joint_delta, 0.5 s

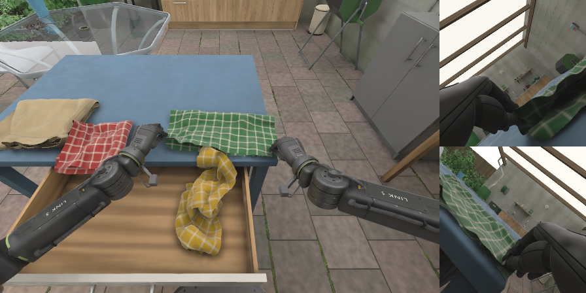R joints 40 65 -71 130 -17 -46 85, 498 -166 803, 57 17 -81, 77 23 59, 0, tips 12 40 104, 18 44 106, 4 39 105, -10 39 103, -23 40 92. L joints 11 51 -34 122 -25 -29 72, 537 173 833, 73 -24 -64, -61 20 -77, 0, tips 10 -37 105, 19 -41 105, 3 -43 107, -10 -38 102, -23 -40 92. Torso joints 597. Base. Head 0 50. Camera 129 0 1263, 64 0 -77, 0 -100 0

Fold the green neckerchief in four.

R474532502534473505516500t502515493i498487495m500496498r500500500l500500500 L495497500504496497499500t504485493i498509495m500507497r500499500l500499500 B500500500 E499500
